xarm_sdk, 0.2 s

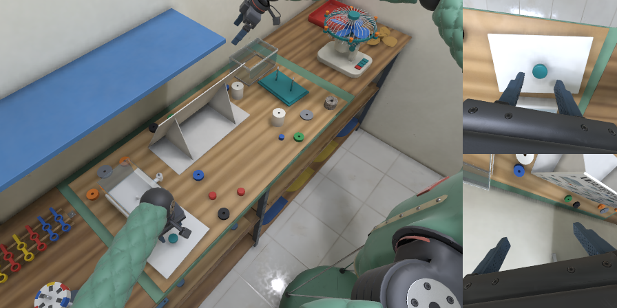R 966 -190 346, 41 41 -82, -70 71 0, 110. L 588 416 92, 0 0 -100, 0 100 0, 52. Base. Camera 206 489 1021, 43 -37 -82, -65 -76 0
right.set_servo_cartesian([966.2, -189.9, 346.2, 179.9, 35.2, -135.3])
right.set_gripper_position(850)
left.set_servo_cartesian([588.0, 416.1, 92.1, 179.8, 0.1, 180.0])
left.set_gripper_position(405)
base.move(0.0, 0.0, 0.0)

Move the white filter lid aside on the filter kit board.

right.set_servo_cartesian([966.3, -190.0, 346.1, 179.9, 35.2, -135.3])
left.set_servo_cartesian([587.8, 416.9, 63.5, 179.8, 0.1, 180.0])
